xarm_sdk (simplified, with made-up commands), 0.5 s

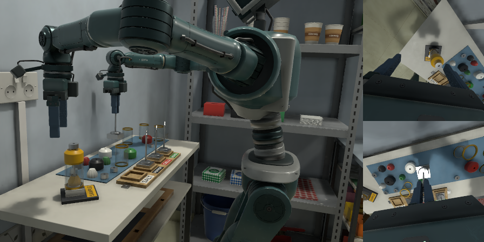R 571 -71 189, -1 0 -100, 2 -100 0, 5. L 468 386 212, 0 0 -100, 51 -86 0, 110. Base. Camera -21 978 369, 28 -94 -18, -96 -29 5
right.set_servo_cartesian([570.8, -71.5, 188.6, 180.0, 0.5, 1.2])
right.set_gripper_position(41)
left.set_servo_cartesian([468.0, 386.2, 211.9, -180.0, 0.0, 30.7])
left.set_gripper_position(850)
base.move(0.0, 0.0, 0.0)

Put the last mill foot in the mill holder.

right.set_servo_cartesian([495.3, 15.0, 223.2, 180.1, 0.8, 2.1])
right.set_gripper_position(3)
base.move(-0.1, 0.0, 0.0)
